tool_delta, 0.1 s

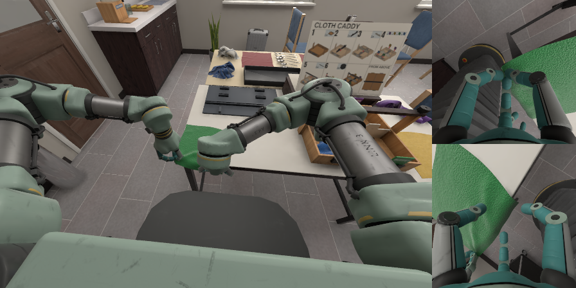R 5 501 286, 4 93 38, -12 38 -92, 69, tips 0 -43 146, 37 21 146, -37 21 146. L -173 509 323, 0 100 0, 6 0 100, 1, tips 0 10 144, 5 -6 142, -8 1 142. Base. Head 5 52. Camera 531, 0 79 61, 100 0 0

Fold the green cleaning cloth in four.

R500503507503500500501t500500500i500499500m500500500 L500500500500500500503t500485491i483512487m519505488 B500500500
